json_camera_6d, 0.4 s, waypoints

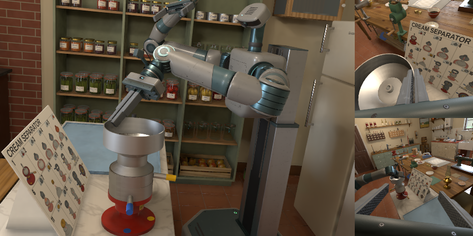R -37 -455 1548, -38 53 -76, -88 5 48, 128. L -182 9 1013, -56 75 -35, -74 -25 63, 4. Base. Camera 601, 9 -96 -28
{"right": {"position": [-0.037, -0.455, 1.548], "rotation": [-0.292, -0.849, -0.441, -0.877, 0.054, 0.478], "gripper": 0.128}, "left": {"position": [-0.182, 0.009, 1.013], "rotation": [-0.384, -0.607, -0.696, -0.735, -0.255, 0.628], "gripper": 0.004}, "base": [0.000, 0.000, 0.000]}

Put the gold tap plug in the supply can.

{"right": {"position": [-0.037, -0.455, 1.548], "rotation": [-0.291, -0.849, -0.440, -0.877, 0.053, 0.478], "gripper": 0.128}, "left": {"position": [-0.181, 0.001, 1.011], "rotation": [-0.382, -0.608, -0.696, -0.735, -0.257, 0.628], "gripper": 0.022}, "base": [0.000, 0.000, 0.000]}
